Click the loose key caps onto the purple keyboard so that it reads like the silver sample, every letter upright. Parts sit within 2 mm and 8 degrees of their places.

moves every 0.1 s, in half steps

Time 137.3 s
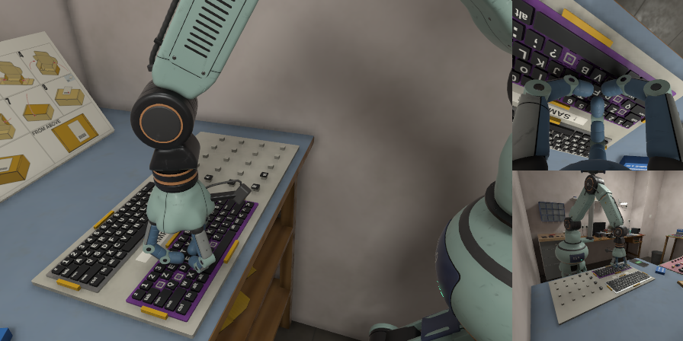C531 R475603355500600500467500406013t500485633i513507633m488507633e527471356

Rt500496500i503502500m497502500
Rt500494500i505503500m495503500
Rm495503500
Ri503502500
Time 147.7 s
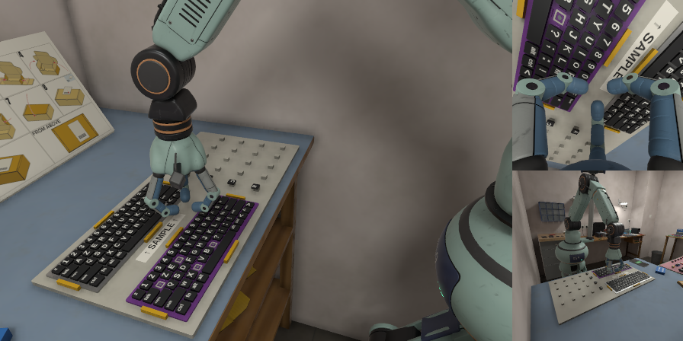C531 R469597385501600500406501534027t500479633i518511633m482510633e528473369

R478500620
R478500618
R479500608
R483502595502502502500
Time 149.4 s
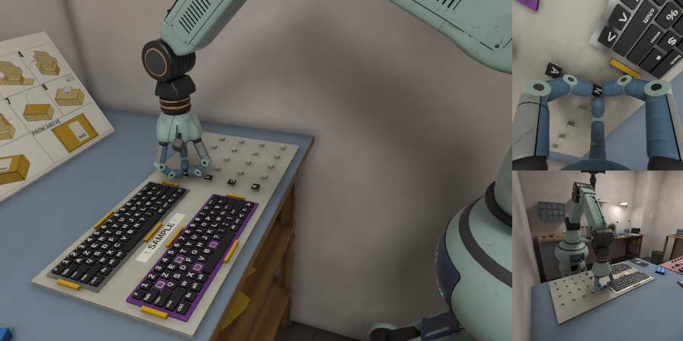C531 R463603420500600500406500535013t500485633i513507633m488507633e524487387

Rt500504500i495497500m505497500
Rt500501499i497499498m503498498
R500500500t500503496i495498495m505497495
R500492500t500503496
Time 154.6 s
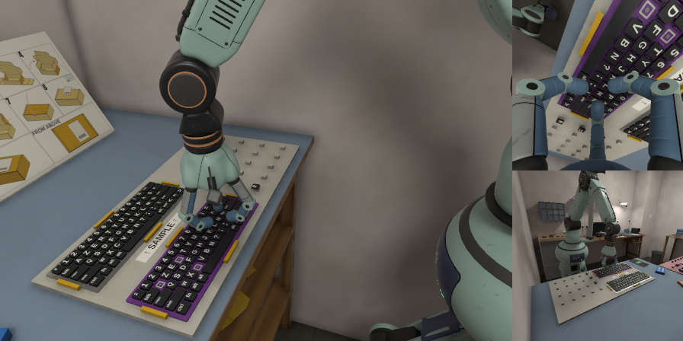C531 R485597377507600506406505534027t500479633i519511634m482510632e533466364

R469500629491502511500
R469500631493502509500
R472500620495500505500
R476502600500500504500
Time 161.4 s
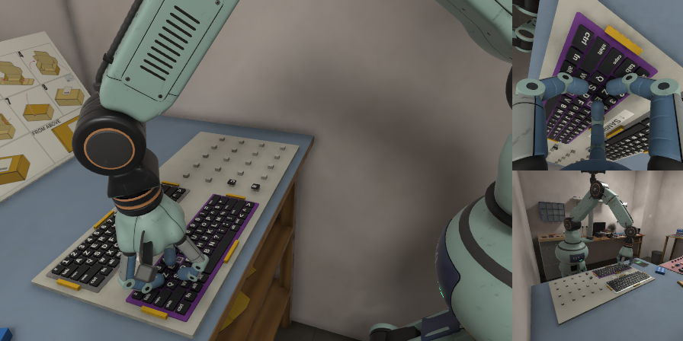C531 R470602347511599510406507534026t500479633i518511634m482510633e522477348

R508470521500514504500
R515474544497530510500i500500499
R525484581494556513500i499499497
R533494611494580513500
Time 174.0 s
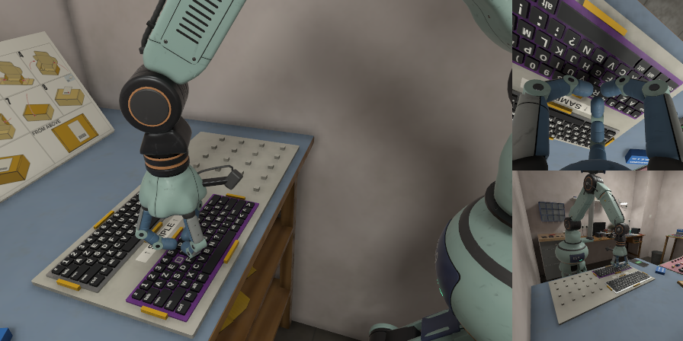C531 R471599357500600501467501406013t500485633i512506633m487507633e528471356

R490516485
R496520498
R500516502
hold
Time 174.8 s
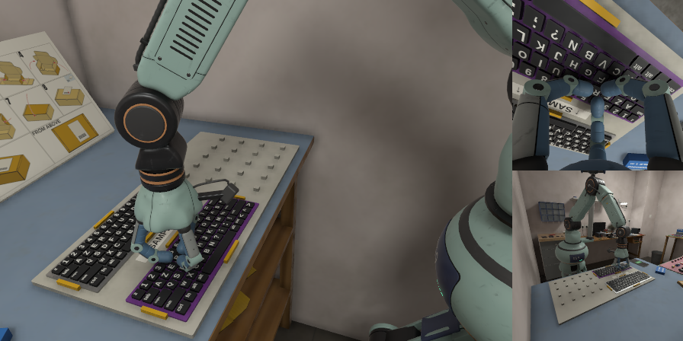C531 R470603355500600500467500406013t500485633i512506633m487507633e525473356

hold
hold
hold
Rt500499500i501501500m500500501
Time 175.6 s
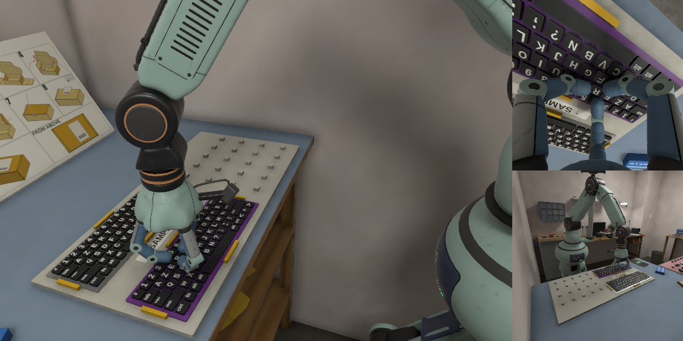C531 R470603355500600500467500406021t500480632i516509632m484509632e525473356

hold
Rm499501500
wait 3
R500496500
R502490500500500498500
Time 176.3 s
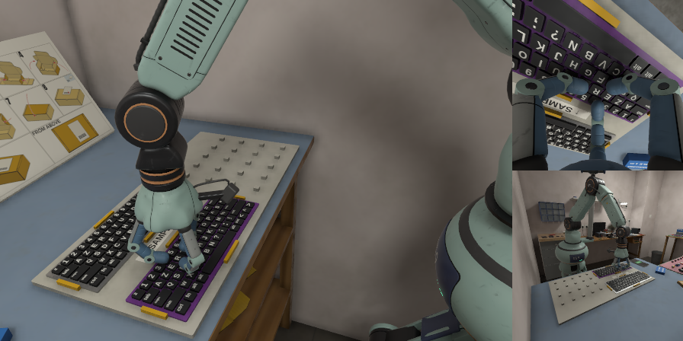C531 R470603355500600500467500406026t500479632i518510633m482511633e526473356

R510490501501500492500
R518492504502500484500
R519496506504500480500
R519500508504500480500
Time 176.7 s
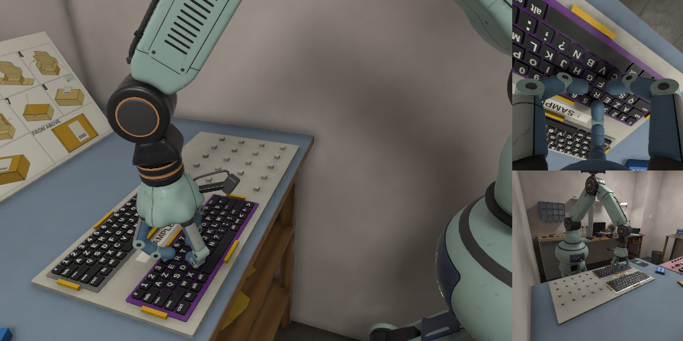C531 R474601356510600502467505406026t500479632i518510633m482511633e525473355

R511516505501500488500
R506528503501500494500
R502522500
hold
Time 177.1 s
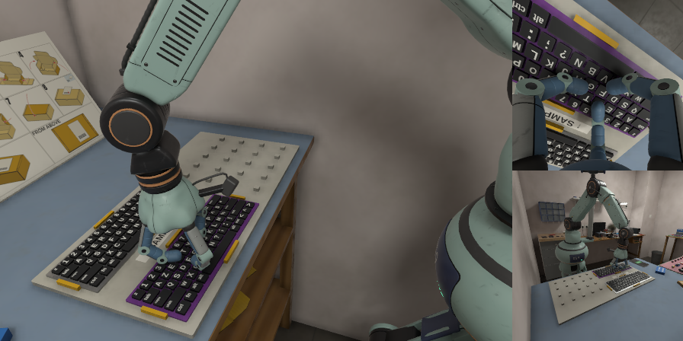C531 R475603357515599503467508406025t500479632i518510633m483510629e523476355

Rm498501504
Rm498501505
R504508500500500498500m497501506
R506496501500500500500
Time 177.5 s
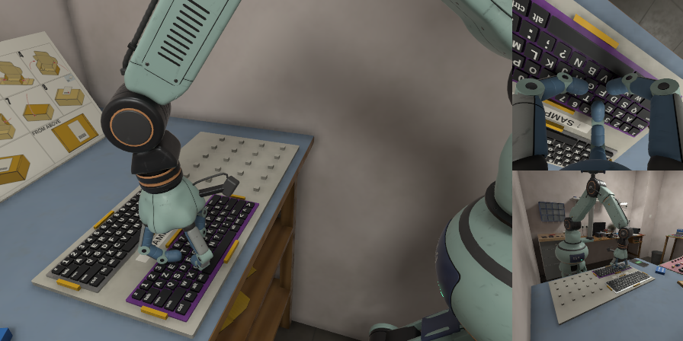C531 R475603357514599503467507406025t500479632i518510632m483510630e523476355

R508480499500500504500m496501506
R514456498499500510500m497501504
R519436494496500514500m500499500
R529430489496500514500m502499498
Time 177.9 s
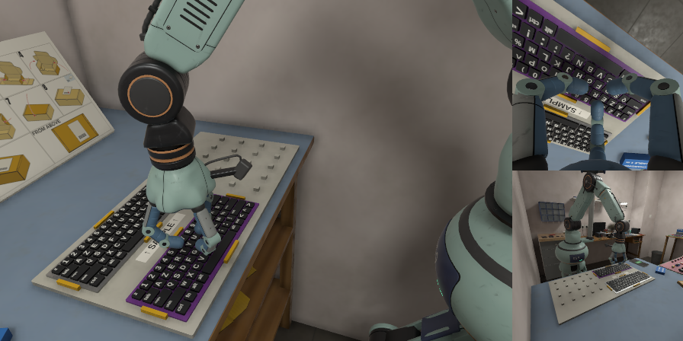C531 R478593356506600501467503406027t500479632i518510632m480511635e531467356

R534436488497500512500
R527452489499500508500m501500498
R519470494500500504500
R510486497
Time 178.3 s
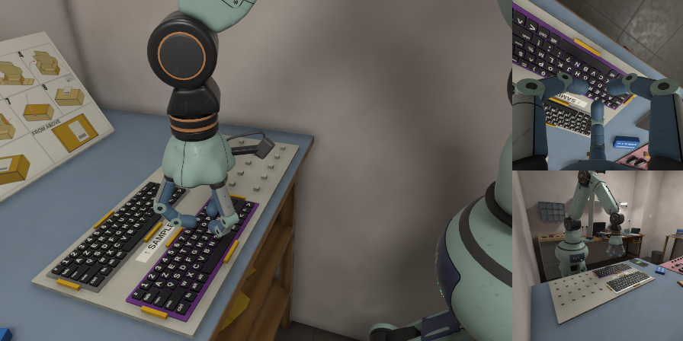C531 R484584354500600500467500406026t500479632i518510632m482510633e542458355

R502496498
hold
hold
hold
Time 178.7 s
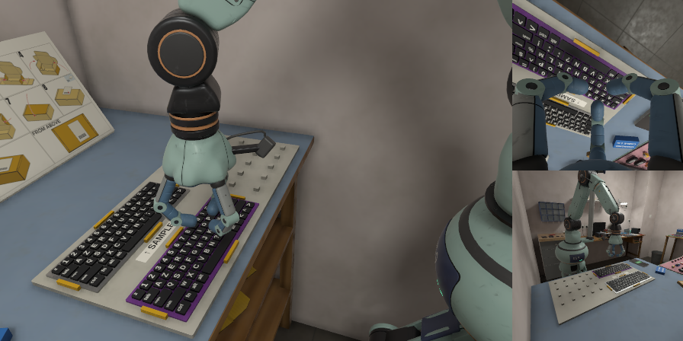C531 R484584353500600500467501406026t500479632i518510632m482510633e543457355

hold
hold
hold
hold
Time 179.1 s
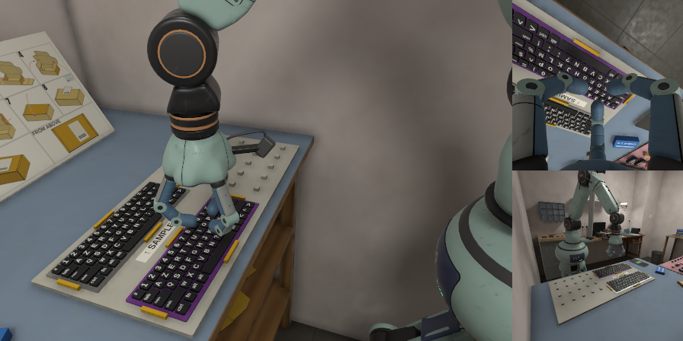C531 R484584354501600500467501406026t500479632i518510632m482510633e543457355

hold
hold
hold
hold
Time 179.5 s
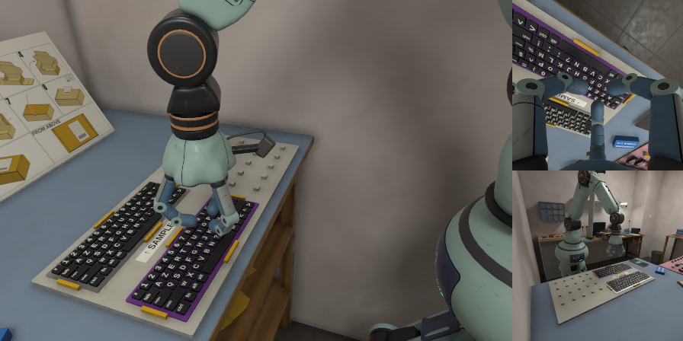C531 R484584354501600500467501406026t500479632i518510632m482510633e543457355

done
